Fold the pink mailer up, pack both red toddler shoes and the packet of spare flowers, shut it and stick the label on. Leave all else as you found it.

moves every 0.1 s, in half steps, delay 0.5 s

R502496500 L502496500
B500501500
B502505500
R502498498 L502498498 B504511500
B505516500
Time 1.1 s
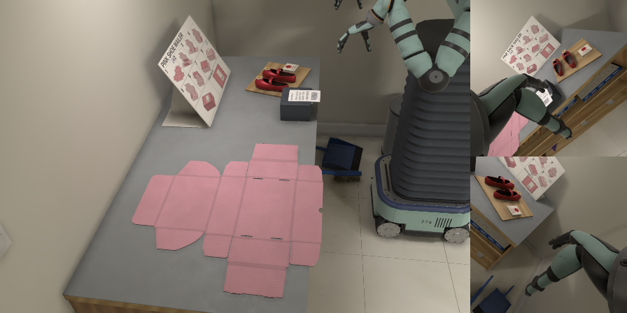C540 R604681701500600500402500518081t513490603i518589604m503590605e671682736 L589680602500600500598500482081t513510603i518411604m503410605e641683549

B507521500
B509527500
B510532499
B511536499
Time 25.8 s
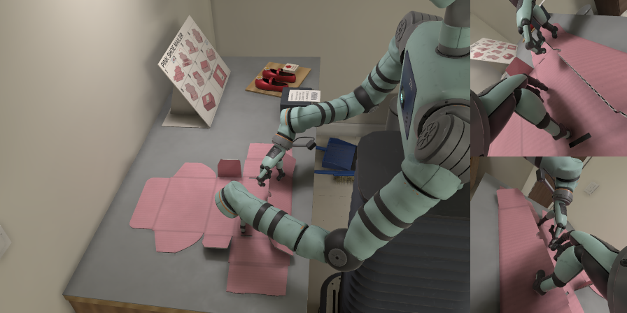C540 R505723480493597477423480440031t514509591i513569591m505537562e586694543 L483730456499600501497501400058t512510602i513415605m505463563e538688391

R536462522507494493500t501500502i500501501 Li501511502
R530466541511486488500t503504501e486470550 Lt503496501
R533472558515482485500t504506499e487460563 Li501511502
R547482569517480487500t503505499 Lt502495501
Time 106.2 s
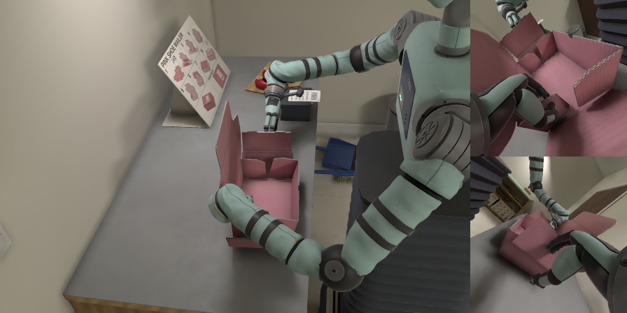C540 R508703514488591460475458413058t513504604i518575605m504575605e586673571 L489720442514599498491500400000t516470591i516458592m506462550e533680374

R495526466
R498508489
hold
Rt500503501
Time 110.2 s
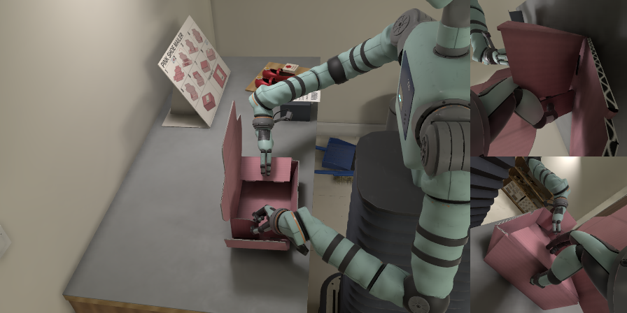C540 R503714490497598479489479403059t513503604i518575605m504574606e567675559 L488721439421561507491500400000t513470591i518458591m505462552e575697367

L502504498501500506500
Rt501503500 L503506496500500508500t501493497
Rm500501500 L505506497502500511500
L505510497502502511500
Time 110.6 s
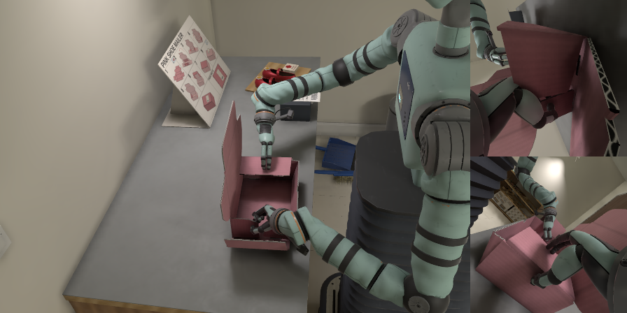C540 R504710491495593463488462408058t512503604i518575605m504573605e572678559 L488721439421561507491500400000t514470591i518458591m505462552e575697367

Rm500501500 L505514497502502511500
L507518495
Rm500501501 L509522496
hold
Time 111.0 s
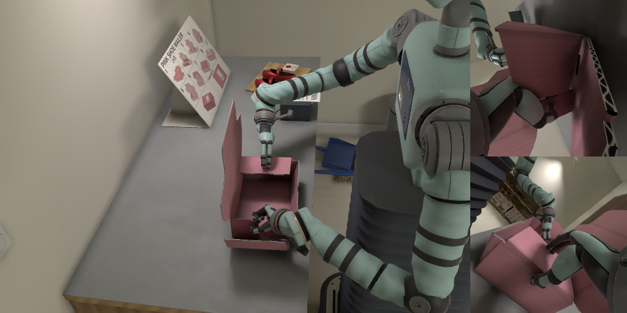C540 R504709491495592462488461409058t512504604i518575605m504574605e572678559 L488721439420559507491500400000t513470591i518458591m505462552e576697367

L507522497
L507520497
hold
hold
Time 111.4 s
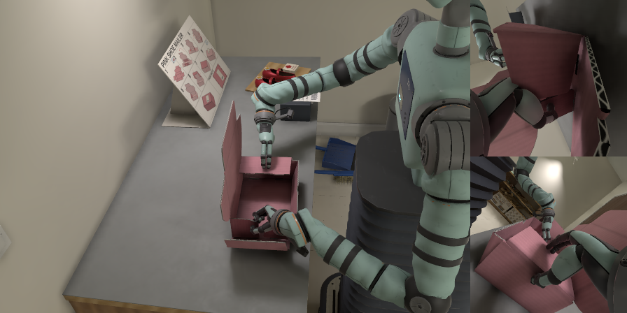C540 R504709491495592462488461409058t512504604i518575605m504574605e572678559 L488721439419559508490500400000t513470591i518458591m505462552e575696366

Rt501501500 L505520497
L500520498
L496520499
L494520499
Rt501502501 L490522498
Rm499499499 L488522500
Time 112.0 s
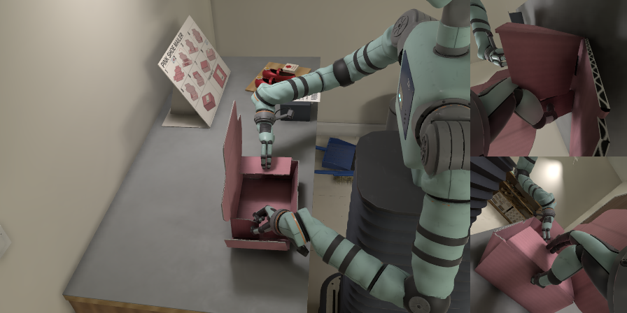C540 R504709491495592462488461409058t512504604i518575605m504575606e572678559 L489722439421560508490500400000t513470591i518458591m505462552e575696366

Rt502502501 L488522500
Rm500499499 L488522500
hold
R494502499
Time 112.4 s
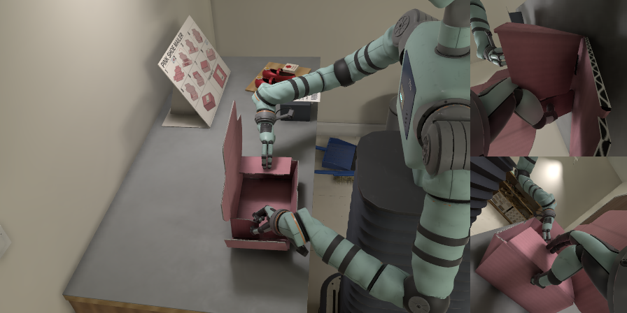C540 R504709491495592462488461409059t512504604i518575605m503575606e572678559 L488722439420560508490500400000t513470591i518458591m505461551e574696366

Lt502493497
Rt501502500 Lt502494498i499503499
Rm500499501
Rt501502499 Lt502495498i500502499m500501503
